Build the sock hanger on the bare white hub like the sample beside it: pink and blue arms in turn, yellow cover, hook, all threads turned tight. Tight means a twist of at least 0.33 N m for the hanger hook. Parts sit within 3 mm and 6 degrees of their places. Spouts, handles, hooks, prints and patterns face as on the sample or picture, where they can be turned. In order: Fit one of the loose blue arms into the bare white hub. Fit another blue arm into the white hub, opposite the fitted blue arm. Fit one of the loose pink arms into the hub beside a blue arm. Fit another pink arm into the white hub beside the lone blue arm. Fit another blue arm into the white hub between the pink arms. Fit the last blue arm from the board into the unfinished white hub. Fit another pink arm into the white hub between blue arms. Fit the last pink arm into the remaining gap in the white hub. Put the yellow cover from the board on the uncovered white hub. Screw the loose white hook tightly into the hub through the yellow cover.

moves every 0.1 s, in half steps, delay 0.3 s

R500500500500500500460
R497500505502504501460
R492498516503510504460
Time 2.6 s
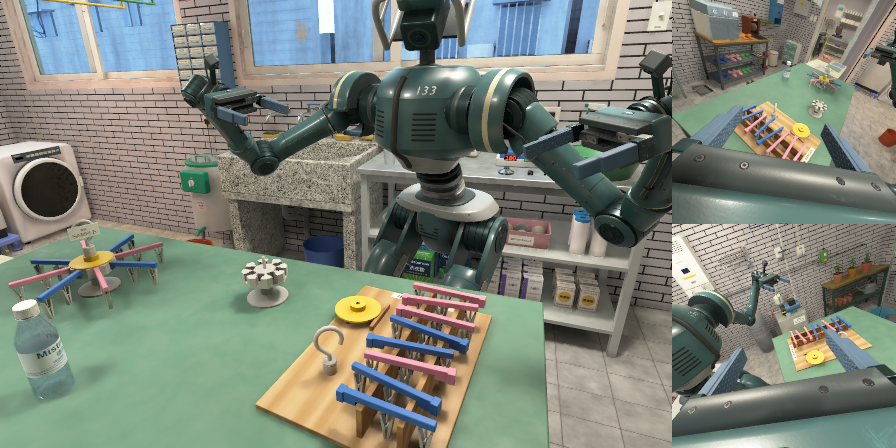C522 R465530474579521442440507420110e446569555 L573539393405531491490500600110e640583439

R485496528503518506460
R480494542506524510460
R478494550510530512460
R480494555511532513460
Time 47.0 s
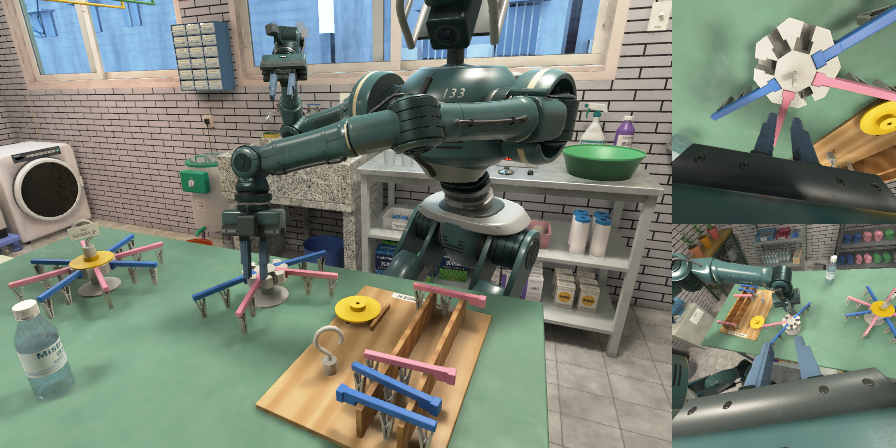C522 R468524508494562422400500507030e470555589 L459598427496597476599501487021e533529423

L542484443527472501500
L542488443528472503500
L541490445528472503500e553500442
L539492444527472505500
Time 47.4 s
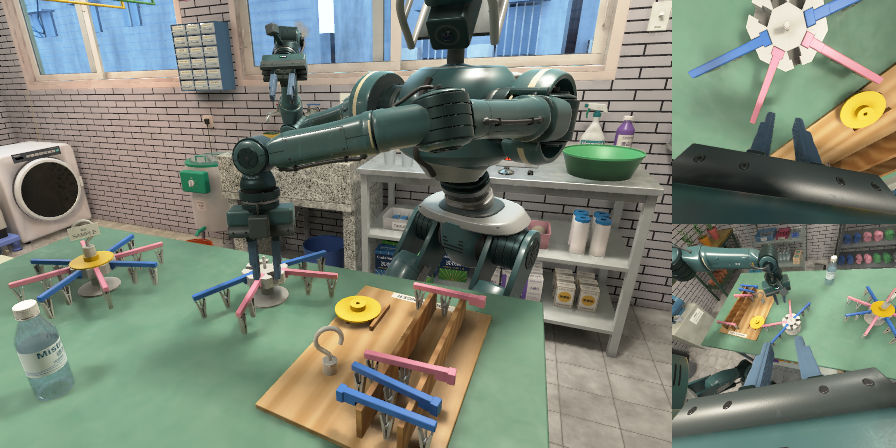C522 R468524508494562422400500507030e470555589 L467592416499600494600501506026e541527409

L537490443527472505500
L537492443526472507500
L537494443525472509500
L537496443524472510500
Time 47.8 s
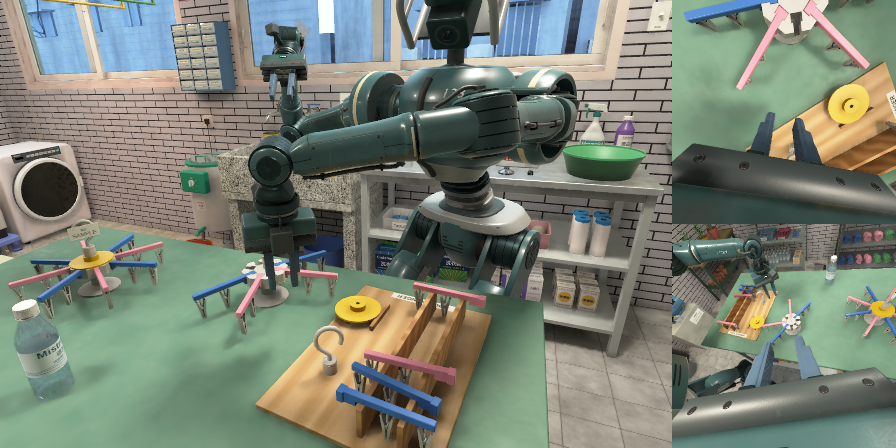C522 R468524508494562422400500507030e470555589 L476590404495599513597501526026e553527397

L536494442525472513500
L536496440525472513500
L536496442522474514500
L536498440522474514500
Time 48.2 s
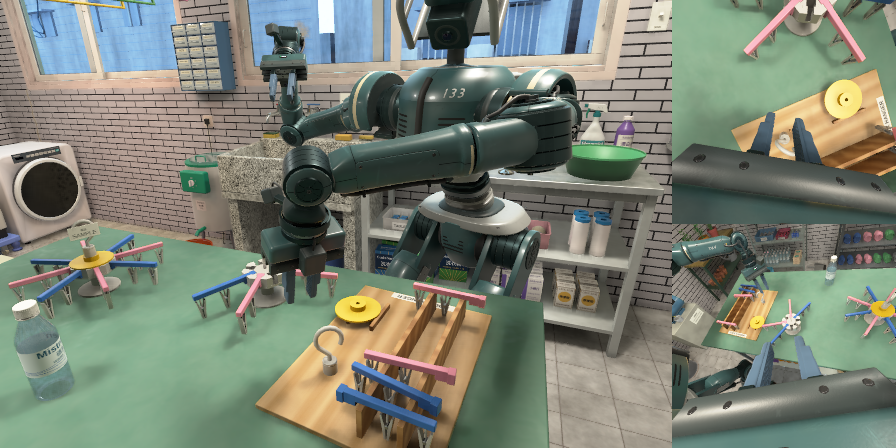C522 R468524508494562422400500507030e470555589 L485588390483594531588501547026e570531385

L535500439521472516500
L533502438520472518500
L533502438519472519500
L534502436519472519500
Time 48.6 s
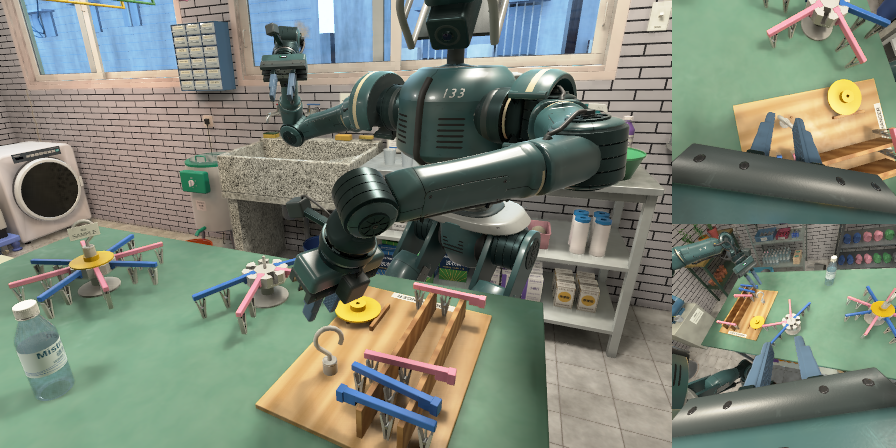C522 R468524508494562422400500507030e470555589 L491587379468586540579501562026e580535381

L534506436518472521500
L533512438516472522500e552522496
L530518444513476518500
L522524459509482514500
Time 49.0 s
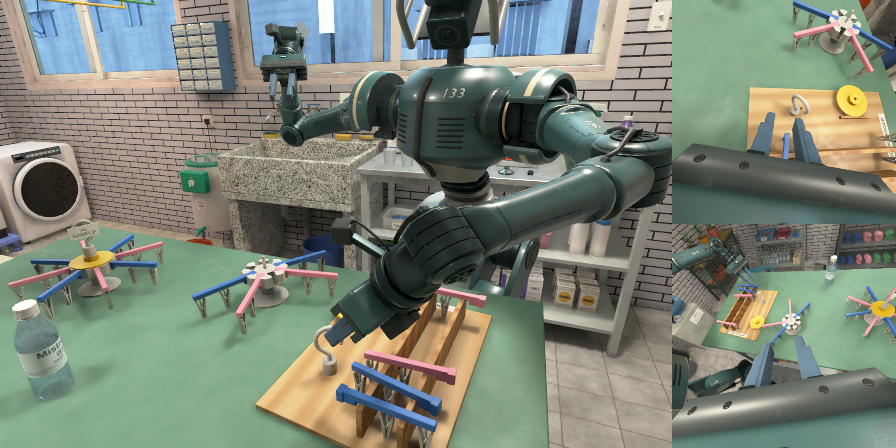C522 R468524508494562422400500507030e470555589 L500588365446573543562500578026e595542379

L512526477506490510500
L506520489
hold
hold
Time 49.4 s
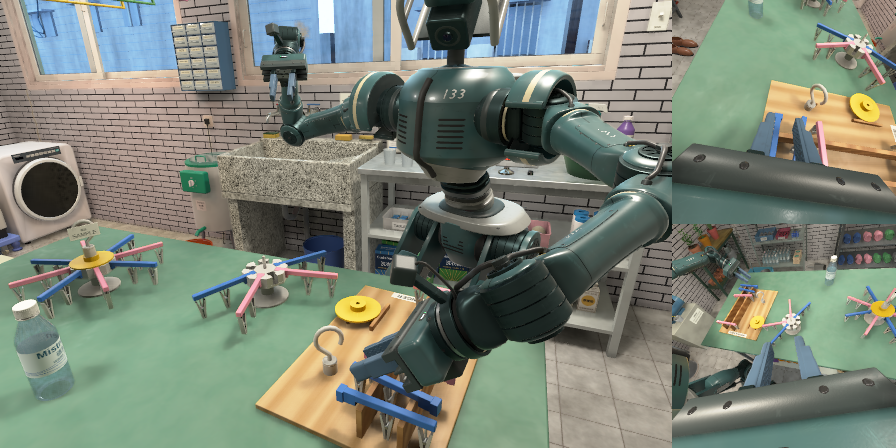C522 R468524508494562422400500507030e469555589 L505592354431562539549500587026e601546379

hold
L495512504
L490526506
L490532506
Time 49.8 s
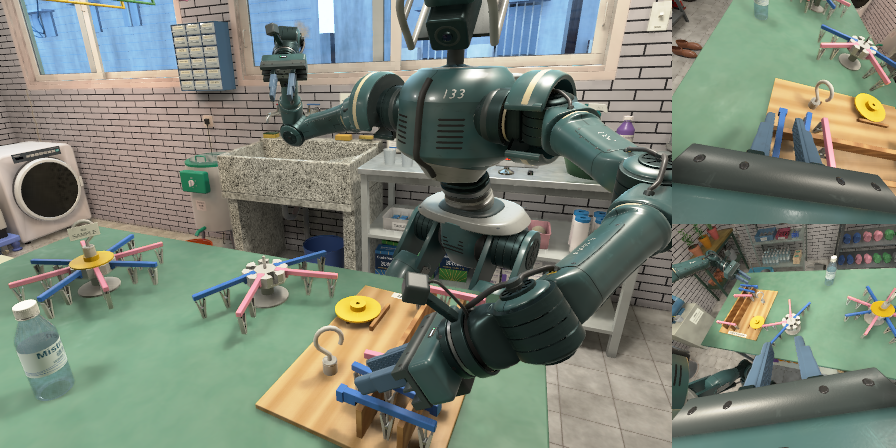C522 R468524508494562422400500507030e469555589 L506593353430560539549500587026e601547379

L494528503
L498524504
L499522502
L500512500
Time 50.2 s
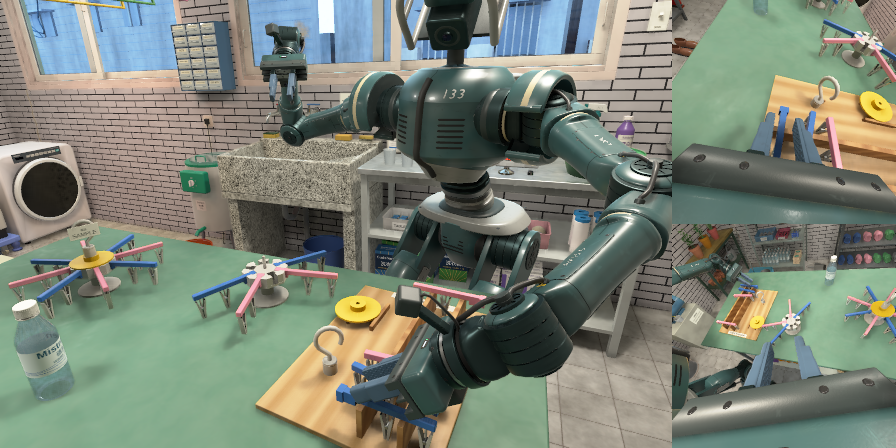C522 R468524508494562422400500507030e469555589 L504599354430560539549500587026e599550379

hold
L500500500
L500500500500500500474
hold
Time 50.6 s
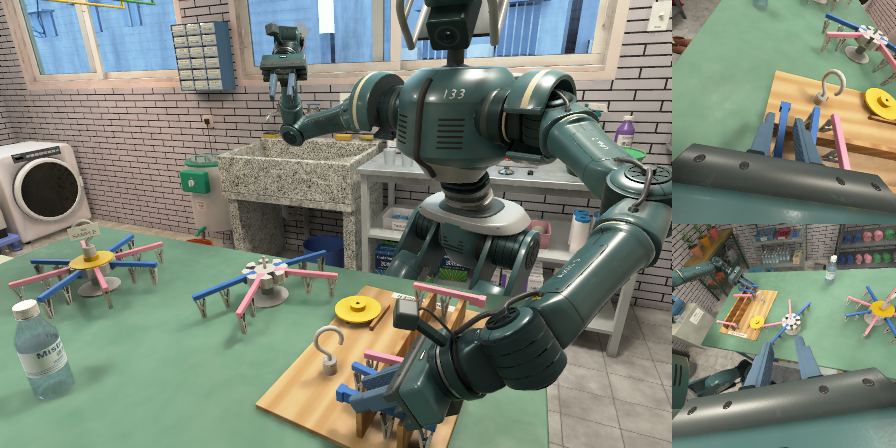C522 R468524508494562422400500507030e469555589 L504602355430560539549500587026e598551380

L500500500
hold
hold
hold
hold
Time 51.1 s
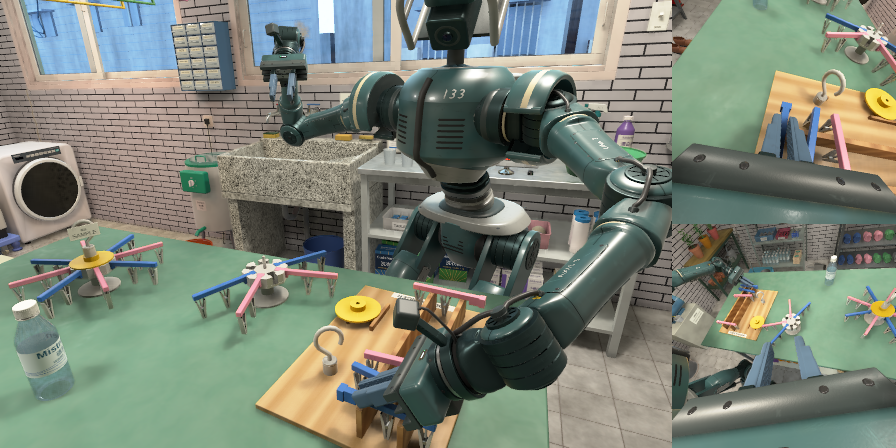C522 R468524508494562422400500507030e469555589 L504602355430560539549500587009e598551380

hold
L500480500
L500456500
L499434502
L494426511500502500500
L480428537500508500500
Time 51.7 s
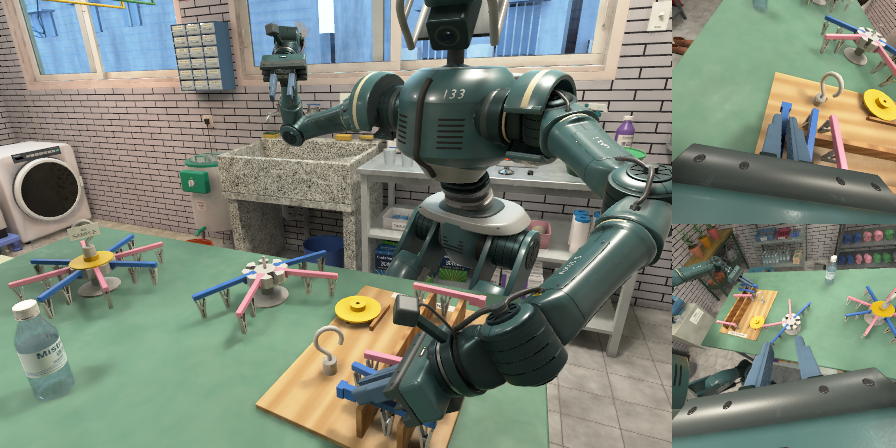C522 R468524508494562422400500507030e469555589 L504598355430560539549500587009e599549379

L469440567500512500500
L459452589500514500500e490476497
L456464599500516500500e487476500
L453474602502516501500
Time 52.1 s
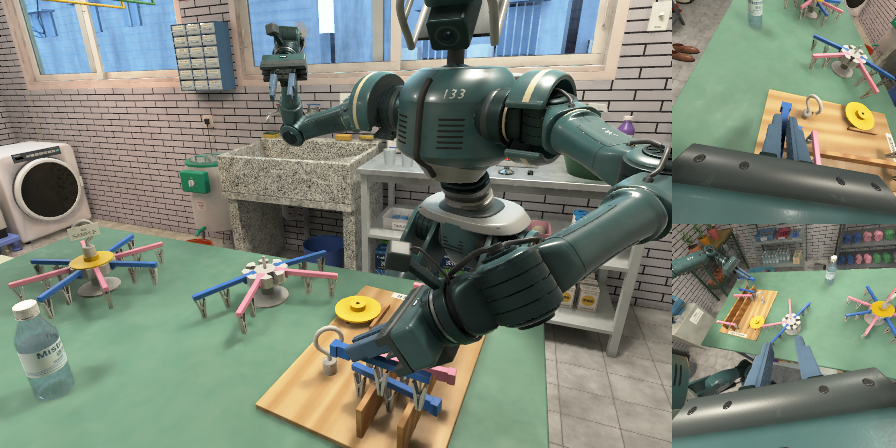C522 R468524508494562422400500507030e469555589 L500583362432561542553500585009e601543378

L452480603502516501500
L453486604500518500500
L453490604500518500500
L453496604500516500500
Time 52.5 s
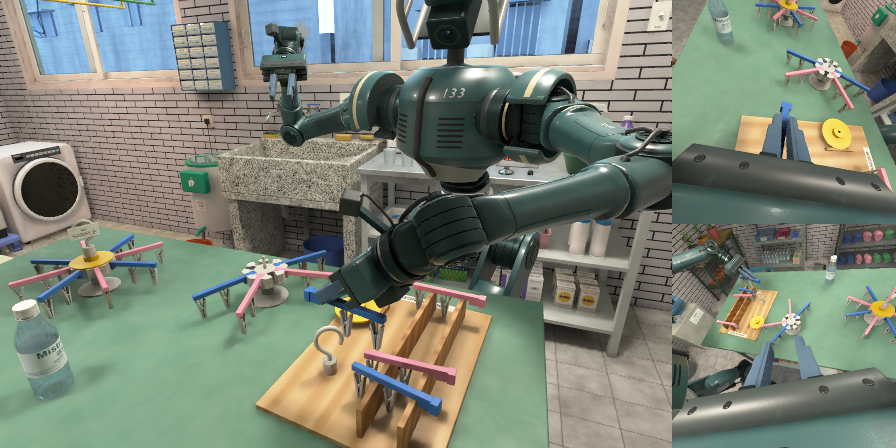C522 R468524508494562422400500507030e470555589 L490577383438560549562500578009e596540378

L452500603500516500500
L452508603500516500500e440496515
L453514604500518500500
L455522601500516500500
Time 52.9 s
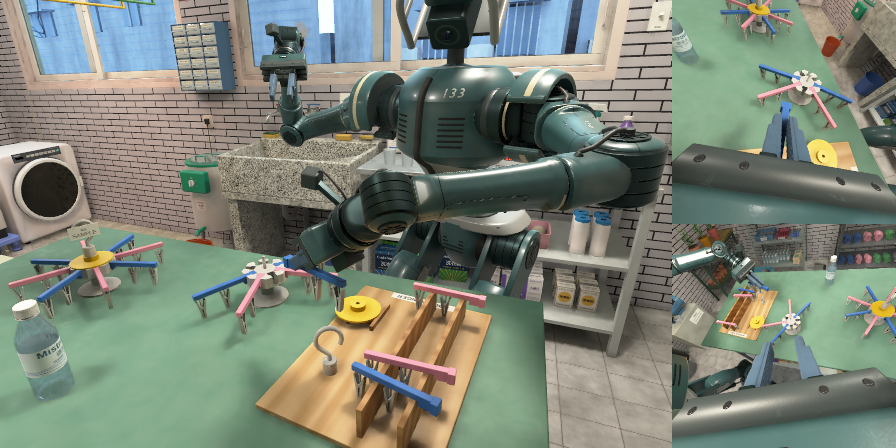C522 R468524508494562422400500507030e470555589 L481576402443561555570500571009e589540379

L457534593500514500500
L469550572500512500500
L481560544502508501500
L492558519
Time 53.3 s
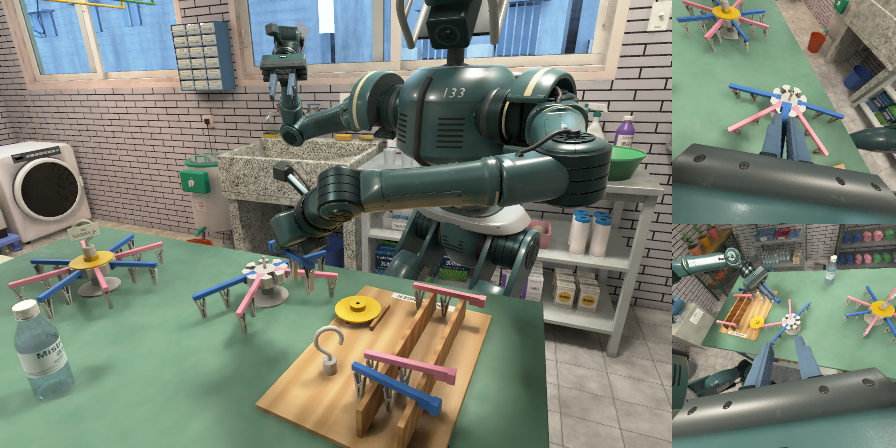C522 R468524508494562422400500507030e470555589 L471580424451561562578500562009e575540383

L499548506
L500526500
L501510498
hold
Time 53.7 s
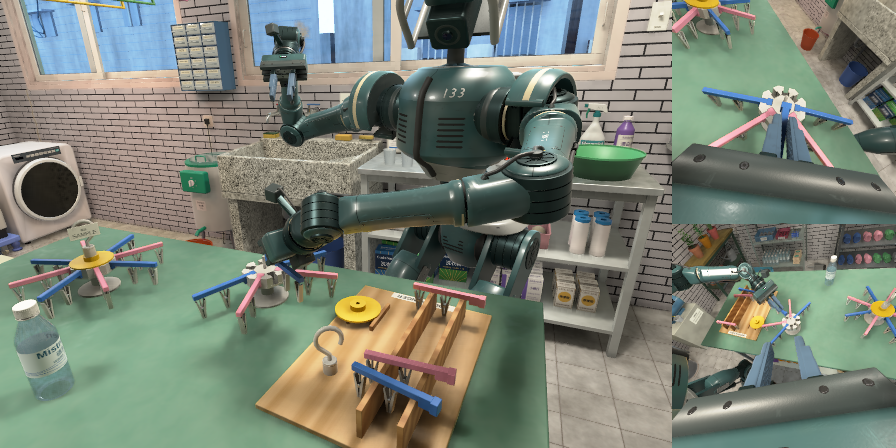C522 R468524508494562422400500507030e470555589 L468593432454560565581500558009e567549388

L500500500498500499500
hold
hold
hold
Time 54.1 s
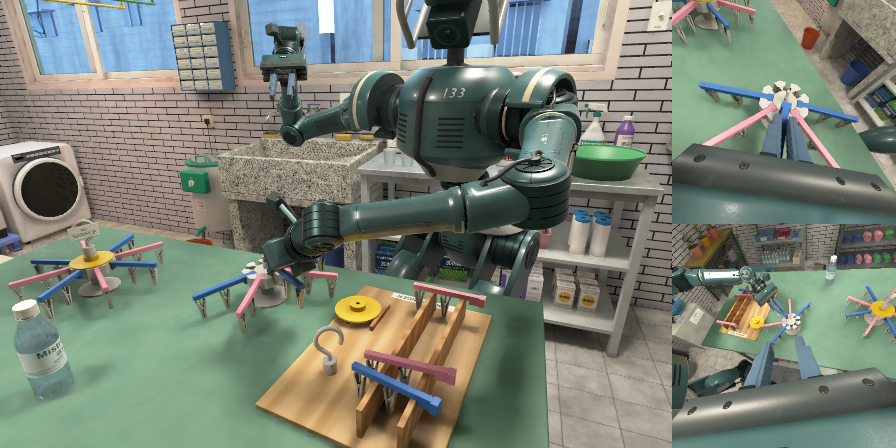C522 R468524508494562422400500507030e470555589 L468594432454560565581500559009e567549388

L500504500
L500508500
L500510500
L500510500
L500512500
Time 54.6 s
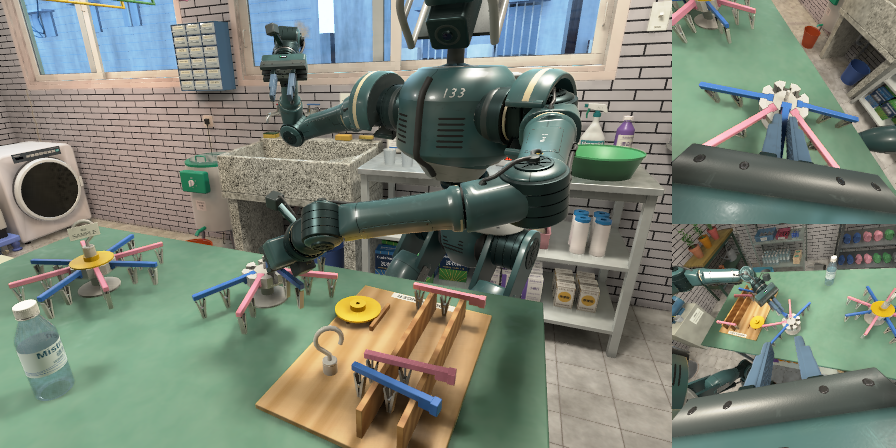C522 R468524508494562422400500507030e470555589 L468594432454561564581500558009e567549389

L500512500
L500510500
L500510500
L500510500
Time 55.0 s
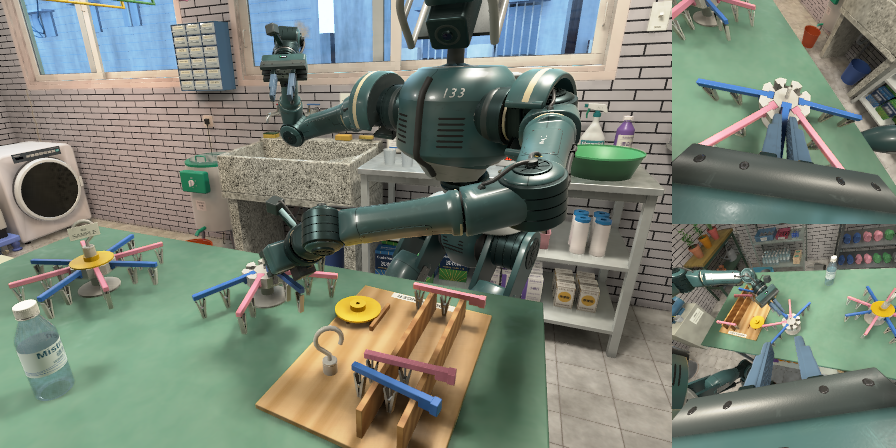C522 R468524508494562422400500507030e470555589 L468596432454561564581500558009e567550389

L500510500
L500510500
L500512500
L500512500
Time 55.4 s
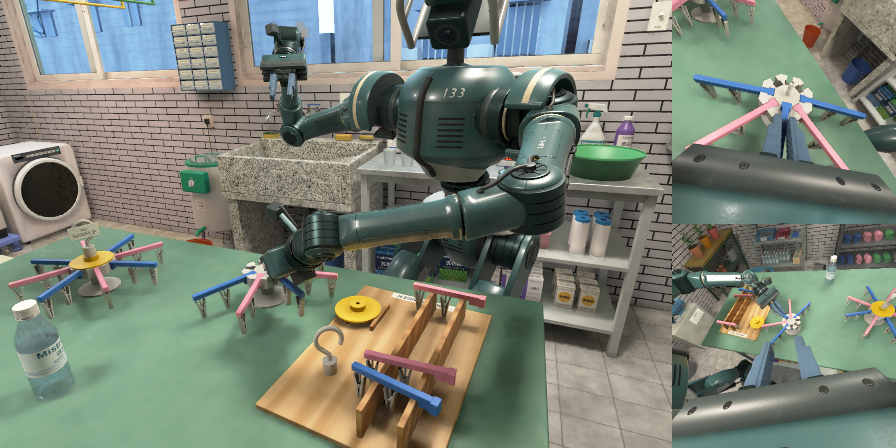C522 R468524508494562422400500507030e470555589 L468599432454561564581500559009e566552389

L500510500
hold
hold
L500500500500500500512
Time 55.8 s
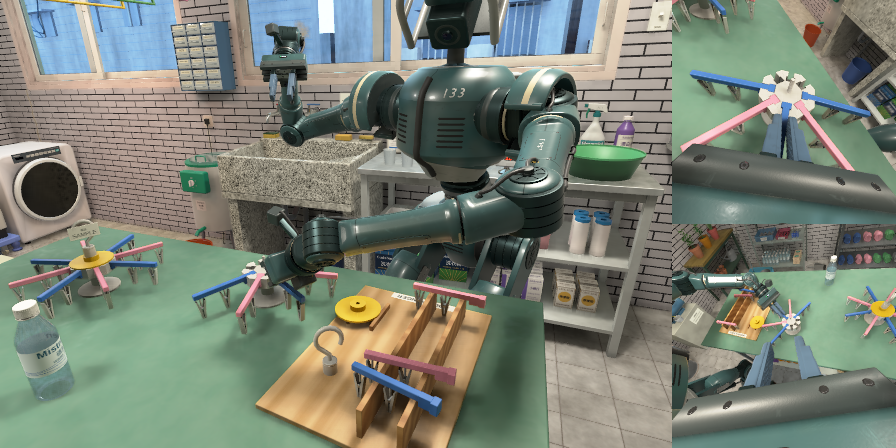C522 R468524508494562422400500507030e470555589 L468601432454561564581500558009e566553390

hold
hold
hold
L500498500
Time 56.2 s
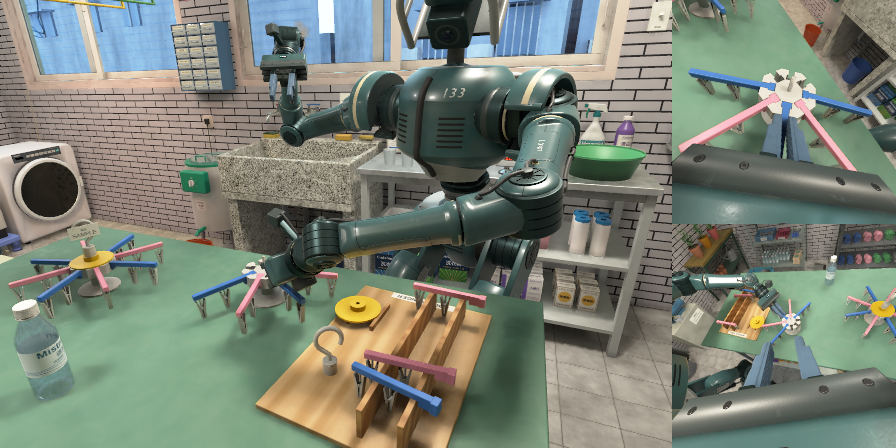C522 R468524508494562422400500507030e470555589 L468602432454561564581500558013e566553390

L501484498
L503468495
L517458477500498500500
L531460455498496499505
